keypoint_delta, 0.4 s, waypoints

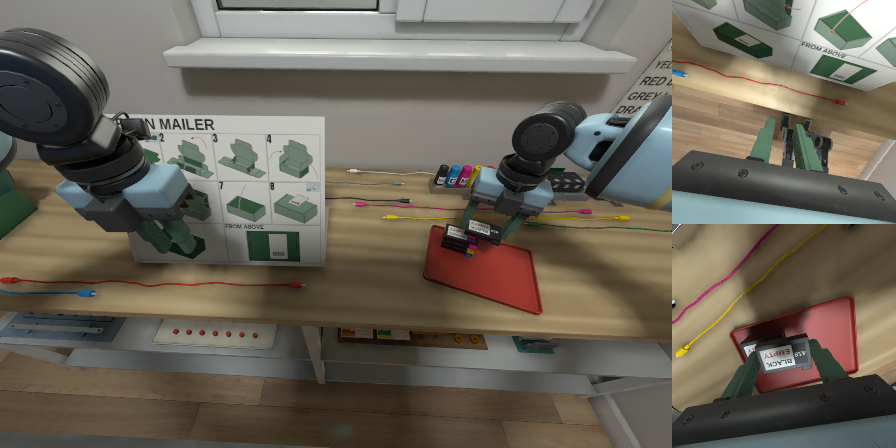R 312 376 334, 1 100 -1, 91 -1 -42, 67. L -235 278 214, 1 100 1, 100 -1 0, 26. Base. Camera 454, 0 74 67, 100 0 0

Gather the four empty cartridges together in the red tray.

R470517511505499495494499505 L500500500 B500500500
